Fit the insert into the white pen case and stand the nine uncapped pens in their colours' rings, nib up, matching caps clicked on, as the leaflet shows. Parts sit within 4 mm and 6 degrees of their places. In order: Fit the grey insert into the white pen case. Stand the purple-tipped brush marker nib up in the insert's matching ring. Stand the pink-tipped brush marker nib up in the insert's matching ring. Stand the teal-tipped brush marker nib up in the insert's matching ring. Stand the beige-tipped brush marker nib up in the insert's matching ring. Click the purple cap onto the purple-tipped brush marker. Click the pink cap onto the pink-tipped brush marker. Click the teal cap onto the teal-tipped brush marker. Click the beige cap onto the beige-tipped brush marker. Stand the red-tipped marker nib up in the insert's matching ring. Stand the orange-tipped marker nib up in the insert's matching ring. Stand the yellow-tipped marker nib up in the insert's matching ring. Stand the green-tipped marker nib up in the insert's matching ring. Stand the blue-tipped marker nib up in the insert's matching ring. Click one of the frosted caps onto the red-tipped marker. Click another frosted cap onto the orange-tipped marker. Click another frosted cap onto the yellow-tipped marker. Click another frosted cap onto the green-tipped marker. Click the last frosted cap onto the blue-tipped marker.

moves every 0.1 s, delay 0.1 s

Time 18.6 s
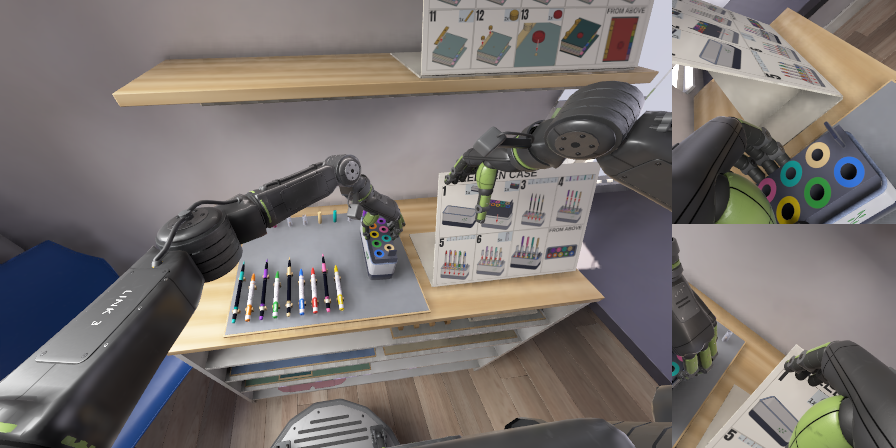C545 R567574347500600501486499599096t515488623i521606624m504606625r487607622l472604602e627546276 L530616357500600500400500493050t515486624i520420625m504420625r487420622l472425609e452564306

L503498498
Lt500477496i500511499m501507499
hold
hold
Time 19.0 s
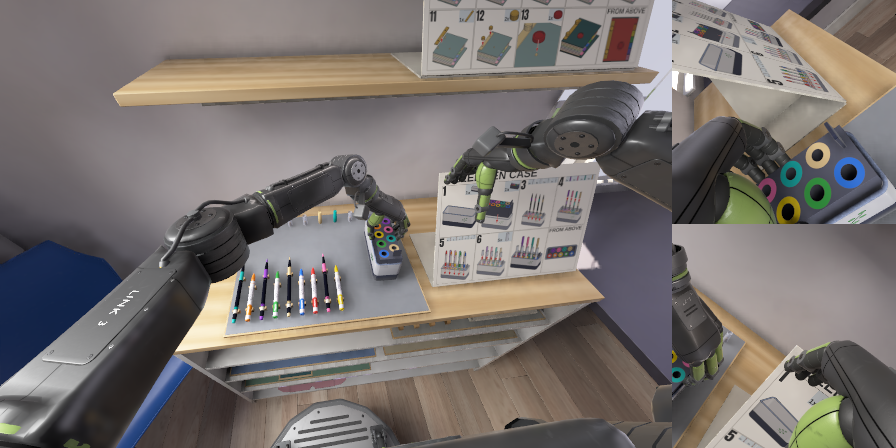C545 R567574347500600501486499599096t515488623i521606624m504606625r487607622l472604602e628546276 L532616357500600500400500493051t514486624i520420625m504420625r487420622l472425609e455563306

L499501499
L498502499t501476495i500513498m500508498
L497502499
hold
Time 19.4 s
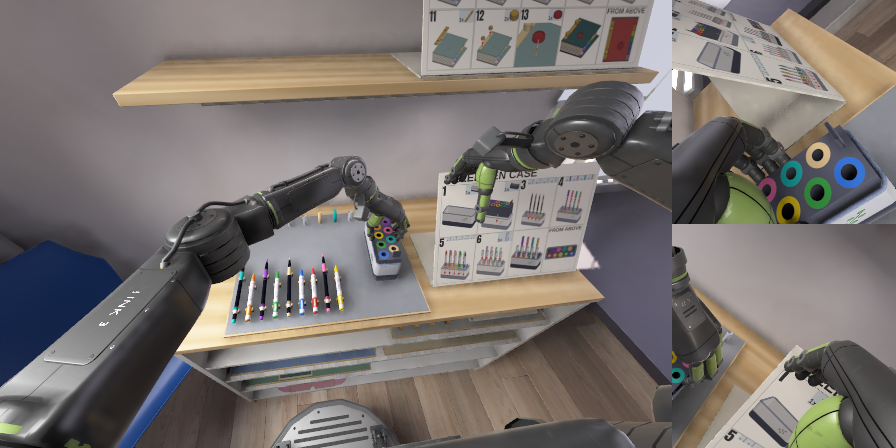C545 R567574347500600501486499599096t515488623i521606624m504606625r487607622l472604602e627546276 L532617357500600500400500493051t514486624i521420625m504420625r487420622l472425609e455564306

Lt501474495i500513498
L499498499
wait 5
L499498498
hold
Lt501475495
hold
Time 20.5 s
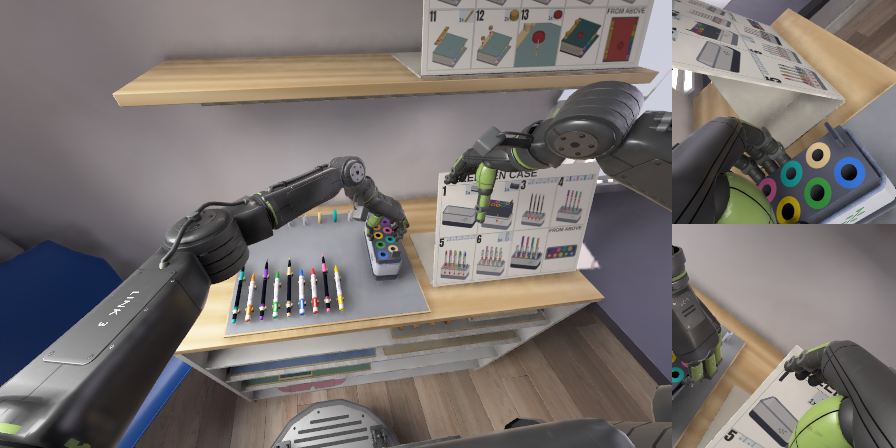C545 R567574347500600501486499599096t515488623i521606624m504606625r487607622l472604602e628546276 L532617357500600500400500493051t514486624i521420625m504420625r487420622l472425609e455564306

hold
Lt501487498i500506499m500504499r500502500
Lt500499500i500500501m500501500r500500501
Lt500502500i500498500m500498500r500498500l500498500
Lt500504500i500496500m500496500r500496500l500495500
Lt500509500i500491500m500491500r500491499l500487500
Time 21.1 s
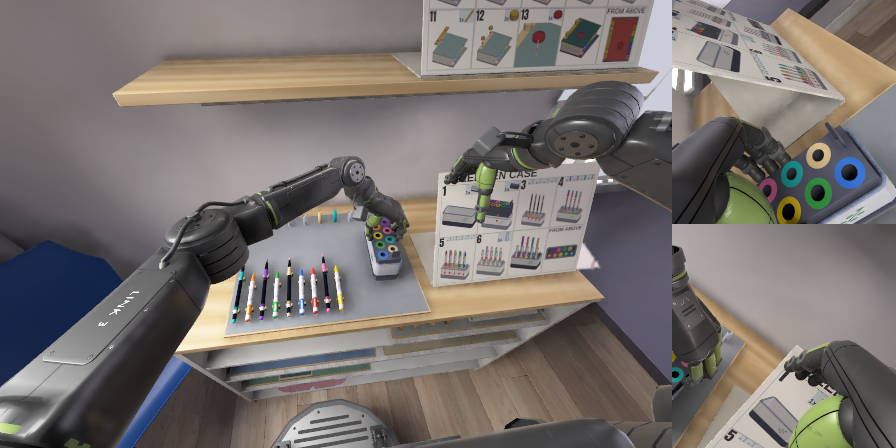C545 R567574347500600501486499599096t515488623i521606624m504606625r487607622l472604602e628546276 L532617357500600500400500493055t515488624i521418626m504418625r487419622l472423609e455564306

Li500493500m500493500r500493499l501489500
Lt500504500i500497500m500496500
Lr500499500
L499492498l500499500
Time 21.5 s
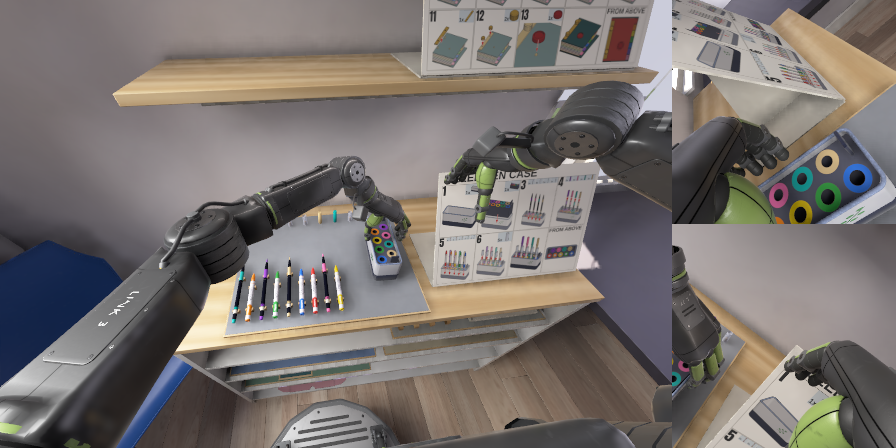C545 R567574347500600501486499599096t515488623i521606624m504606625r487607622l472604602e628546276 L532617357500600500400500493069t515496624i521411626m504411625r487411621l473411609e455564306

L499478498l500498500
L499470499
L499470499
L499478498
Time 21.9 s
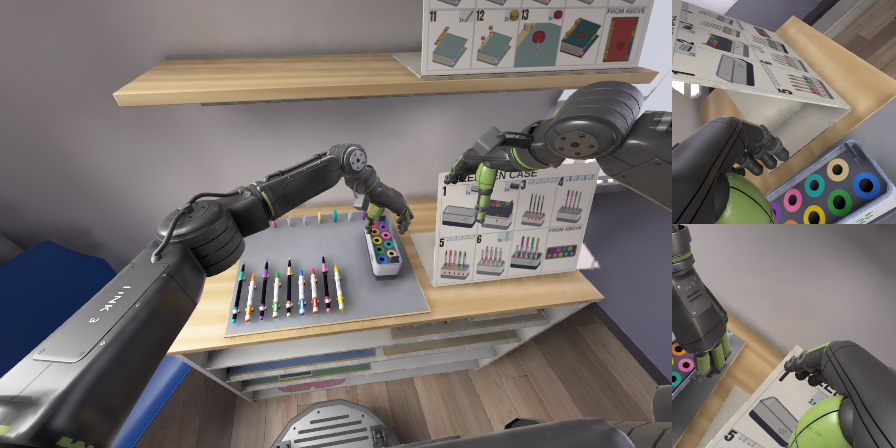C545 R567574347500600501486499599096t515488623i521606624m504606625r487607622l472604602e628546276 L532608357500600500400500493069t515495624i521411626m504411625r487411622l473411609e454561306

hold
L499497499
L499499499
hold
